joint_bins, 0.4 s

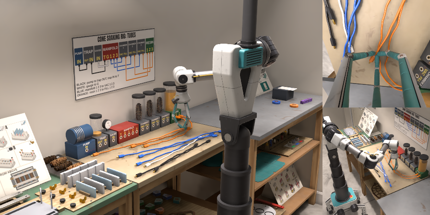R joints 54 54 -69 103 66 -90 68, 537 -337 896, -3 -8 -100, 93 -37 0, 4, tips 0 -10 199, 7 6 198, -3 5 197. Torso joints 476. Base. Camera -891 1451 1634, 64 -72 -26, -75 -66 0

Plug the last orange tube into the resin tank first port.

140 135 118 123 128 134 30 0 128 132 126 123 125 126 133 125 126 129 128 128 128
